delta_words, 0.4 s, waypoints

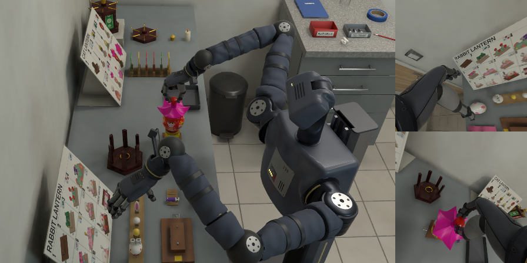R -23 1204 1478, 1 100 0, -98 1 18, 19, tips 15 30 124, 23 63 125, 7 64 126, -10 43 56, -22 42 51. L -120 1088 865, 0 100 0, 94 0 35, 96, tips 15 12 123, 21 -106 124, 4 -106 125, -13 -107 122, -28 -104 102. Base. Camera 1429, 4 68 73, 100 -6 0

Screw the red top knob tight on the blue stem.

R left 2 cw 43 close 15t503528490i498487496m499485494r500500500l500500500 L up 1 away 1 B500500500
